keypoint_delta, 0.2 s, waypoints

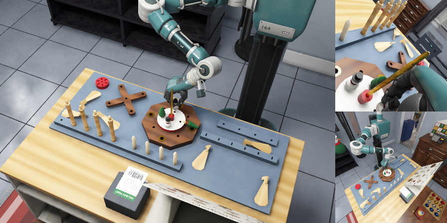R 41 1033 885, -3 100 2, -99 -4 13, 6, tips 15 34 124, 24 53 125, 7 58 126, -10 43 56, -22 42 50. Base. Camera 1948, 1 78 63, 100 -1 0

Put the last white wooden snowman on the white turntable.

R501505498494499503506499501t500514496i499497499m499490496r500499500l500500500 B500500500
